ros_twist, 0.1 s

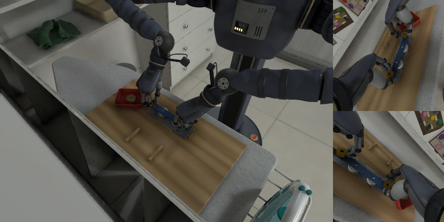R 443 -218 936, 0 0 -100, 100 -10 0, 18, tips 14 31 123, 24 64 125, 6 64 125, -10 43 55, -22 42 51. L 472 -56 936, 0 1 -100, -61 79 1, 17, tips 15 -31 124, 24 -64 125, 5 -63 125, -10 -43 56, -22 -42 50. Base. Camera 859 129 1536, -52 -36 -78, -52 85 -5

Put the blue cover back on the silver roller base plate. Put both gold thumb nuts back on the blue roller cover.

right_twist: {linear: {x: 0.000, y: 0.000, z: 0.000}, angular: {x: -0.04, y: 0.01, z: -1.20}}
right_gripper: {position: 0.003}
right_thumb: {thumb_x: 0.000, thumb_y: 0.000, thumb_z: 0.000}
right_index: {index_x: 0.000, index_y: 0.000, index_z: 0.000}
right_middle: {middle_x: 0.000, middle_y: 0.000, middle_z: 0.000}
right_ring: {ring_x: 0.000, ring_y: 0.000, ring_z: 0.000}
right_little: {little_x: 0.000, little_y: 0.000, little_z: 0.000}
left_twist: {linear: {x: 0.005, y: 0.004, z: -0.001}, angular: {x: 0.02, y: 0.00, z: -1.17}}
left_gripper: {position: 0.003}
left_thumb: {thumb_x: 0.000, thumb_y: 0.000, thumb_z: 0.000}
left_index: {index_x: 0.000, index_y: 0.000, index_z: 0.000}
left_middle: {middle_x: 0.000, middle_y: 0.000, middle_z: 0.000}
left_ring: {ring_x: 0.000, ring_y: 0.000, ring_z: 0.000}
left_little: {little_x: 0.000, little_y: 0.000, little_z: 0.000}
cmd_vel: {linear: {x: 0.000, y: 0.000}, angular: {z: 0.00}}
